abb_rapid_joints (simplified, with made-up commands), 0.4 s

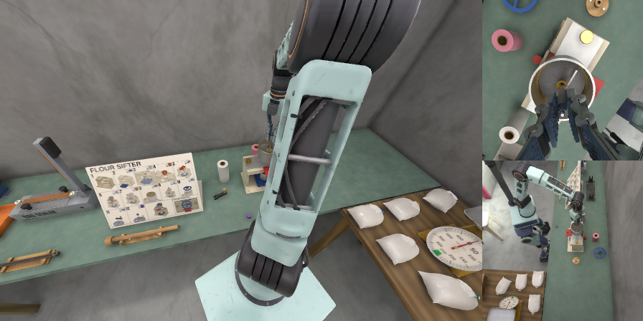R joints 54 18 17 99 -5 64 29, 387 -304 298, 0 0 -100, -91 -42 0, 12. Torso joints 371. Base. Camera -12 93 728, 59 -36 -73, -52 -85 0
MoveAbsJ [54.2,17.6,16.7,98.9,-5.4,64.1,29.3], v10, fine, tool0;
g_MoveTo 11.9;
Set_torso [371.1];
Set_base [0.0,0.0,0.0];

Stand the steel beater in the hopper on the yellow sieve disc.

MoveAbsJ [54.0,18.3,16.6,99.6,-5.7,62.8,29.1], v30, fine, tool0;
g_MoveTo 0.0;
